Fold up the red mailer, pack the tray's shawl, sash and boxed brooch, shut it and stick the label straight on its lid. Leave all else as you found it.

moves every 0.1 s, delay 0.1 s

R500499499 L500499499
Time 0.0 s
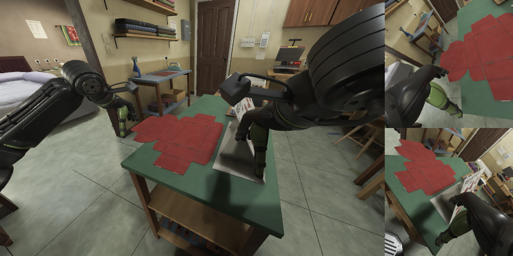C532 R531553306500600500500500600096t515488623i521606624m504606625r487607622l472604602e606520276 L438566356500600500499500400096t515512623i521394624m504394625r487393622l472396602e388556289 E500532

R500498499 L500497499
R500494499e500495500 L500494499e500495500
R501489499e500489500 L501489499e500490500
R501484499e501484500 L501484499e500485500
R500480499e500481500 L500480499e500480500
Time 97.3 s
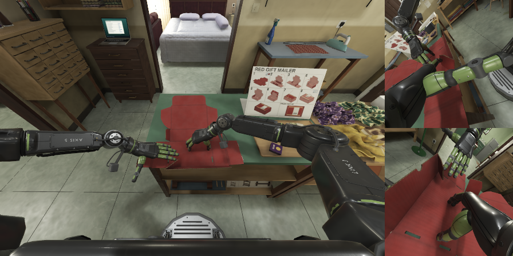C549 R507646340499600501400499501085t515497625i524597625m507596625r491540566l479539559e590577300 L457645317507600501400507493096t622499531i526357597m504342597r482356597l462377585e380555282 E500549

L506505491500503500500m501502503
Li501500500m500503503
Rt502508501 Li502498498
L498498501500500499500i501497496m500502502
L490492508500496496500i501496495
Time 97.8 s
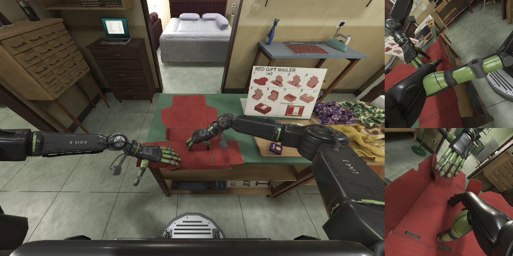C549 R507646340499600501400499501085t515497624i524597625m506597625r491540566l479539559e590577300 L458646315508600501400508496096t622499531i527356597m504346601r482356597l462377585e380556282 E500549

L480488514501493493500i500496494
L475493505501493490500i500499498
L474501491501495489500i499502502
L474505484502495489500i499503504
L475506482502494489500
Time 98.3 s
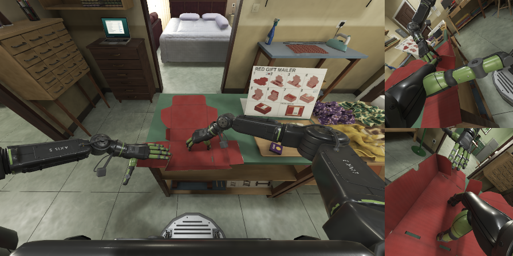C549 R507646340499600501400499501085t515497624i524597625m506596625r491540566l479539559e590577300 L446644315525597504404525485096t622499531i527355595m504347602r482355597l462377585e371562265 E500549

L480509476502490493500
L488513470502485497500
Rm500498501 L492514466501482498500
Rm500498502 L492514467500482498500
L492512471500485499500
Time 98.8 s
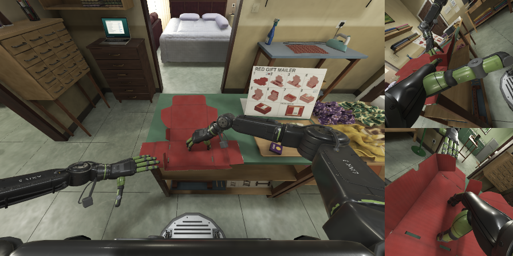C549 R507646341499600501400499501085t515497624i524597625m506597625r491540566l479539559e590577301 L439651300531594514415534461096t622499531i526356596m504347602r482355597l462377585e366562246 E500549

L494510477500488500500
L496508480501490500500
L498514484500491500500
L501523490500492500500
L504529495500493500500
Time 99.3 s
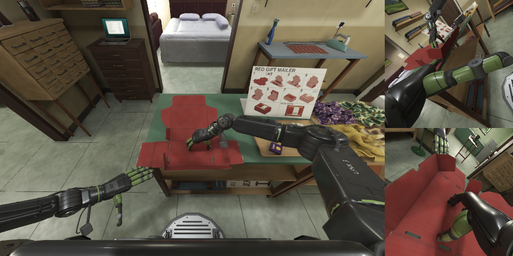C549 R507646341498600501400498502085t515497624i524597625m506596626r491540566l479539559e590577301 L436658291528594520424535445096t622499531i526356596m504347602r482355597l462377585e365564241 E500549

Rt503508501m500499500 L505530496500493501500
L505523503501494501500
L504511515501496500500
L503501524500497500500
R503510497499500500500 L503498527500498500500
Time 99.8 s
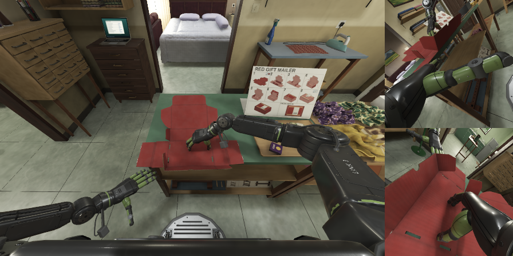C549 R507646341499600501400499501085t515497624i524597625m506597625r491540566l479539559e590577301 L438668295526594523430535438096t622499531i526356597m504347602r482355597l462377585e368574243 E500549

Rt503508502 L502492521501498500500
L502479512502499498500r500500501
L501476509503502497500r500502503
Rt503508501m500499501 L498483515503506497500r499502503
L497490519503509496500m500497496r500499500
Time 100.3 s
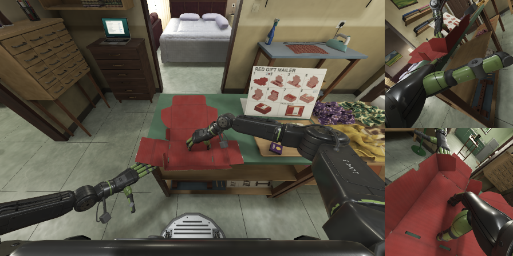C549 R507646341499600501400499502084t515498625i524597625m506597625r491540566l479539559e590577301 L439661304529592525429539441096t622499531i527358598m505348604r482357600l462377585e367571246 E500549

Rt503507501 L496491523503512496500m500496495r500498498
Rt503506501 L496489523502514496500i498497496m500495494
L500480514500513499500i498495494m499495494
Rt502505501 L504470504498512502500
L507464499498512504500i500498498m500497496
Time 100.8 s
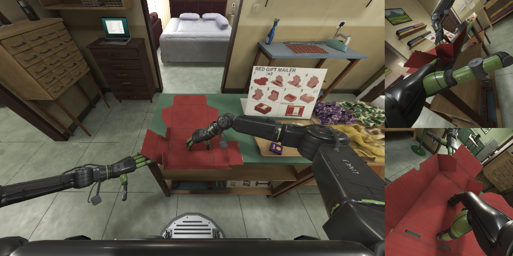C549 R507646341499600501400499502084t516497625i524597625m506597625r491540566l479539559e591577300 L438652312537591519419542460096t622499531i525355594m503345600r482355598l462377585e368566253 E500549

L508464498498511504500i502500501m501499499
Rm501499501 L510470500499508502500i502502503m503501501
Rt501504500 L512476502499506501500m504503503
L513480503500505500500m505503503
L516481504500505500500m504503502
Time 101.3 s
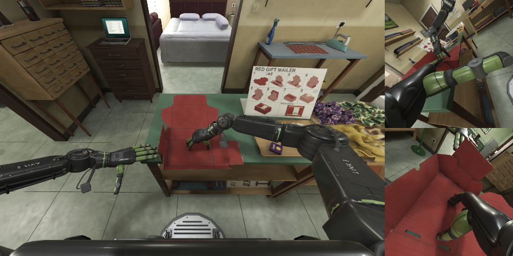C549 R507646341499600501400499502084t516497624i524597625m506597625r491540566l479539559e591577300 L443638312536593512412538472096t622499531i527356596m506348603r482355598l462377585e367559254 E500549

Rt501504501 L525486505499505502500m501500500
L534492505499505504500m498497497
Rt501504501 L532504503499503506500m495497497
L523513501498501507500m493497497
L509503500m493498498
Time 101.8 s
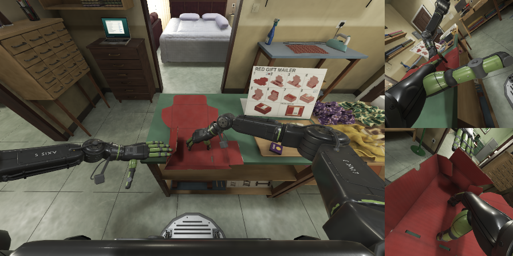C549 R507646341499600501400498502084t516497625i524597625m506597625r491540566l479539559e591577300 L456637313529595507408530477096t622499531i527356596m504345600r482355598l462377585e371557267 E500549

Rt501503500 L498487500500500501500m494501502
Rt500503500 L494479499501500499500m498503504
L493477499501500498500m505504505
L490477498500499498500m511500500
L486477497500498498500m512496494
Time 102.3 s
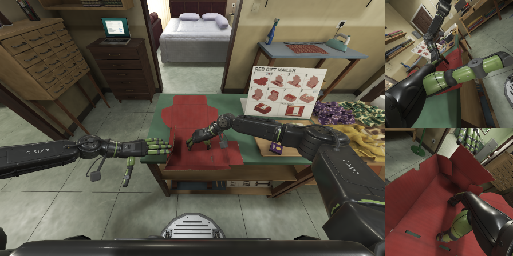C549 R507646341498600501400498502085t515497624i524597625m506597625r491540566l479539559e591577300 L452627313531595508408532476096t622499531i527356596m504349605r482355598l462377585e369553260 E500549

Rm501500500 L483478497501498498500m512496494
L483480497501498498500m505496494
L489487498m496500501
Lm491502503
Rt500504501
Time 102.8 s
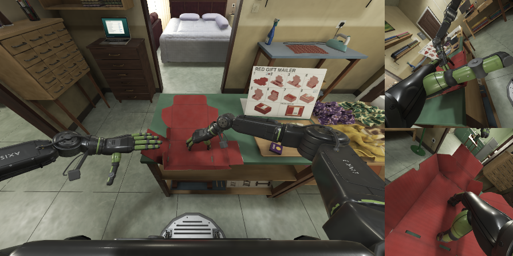C549 R507646341499600501400499502085t515497624i524597625m506597625r491540566l479539559e591577301 L446619313533594511410535474096t622499531i527356596m508345600r482355598l462377585e366553250 E500549

L502499500m496502502
hold
Rt500504501 L501497499
L501484500
Rm502499501 L501469500
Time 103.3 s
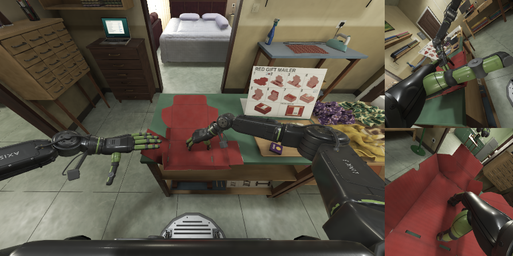C549 R507646341499600501400499502084t515497625i524597625m506597625r491540566l479539559e591577300 L446617312533594510410535474096t622499531i527356596m505347602r482355598l462377585e366553249 E500549

L501460499
L501459499
L501459499
L502462499
L502475500
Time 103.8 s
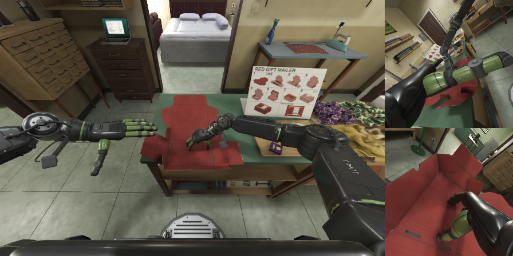C549 R507646341499600501400499502084t515497625i524597625m507597625r491540566l479539559e591577301 L445596313533594511410534474096t622499531i527356596m504347602r482355598l462377585e365552243 E500549

Rm500499501
L501499500
hold
hold
L502498500500500499500
Rt500503500 L504496502501500498500
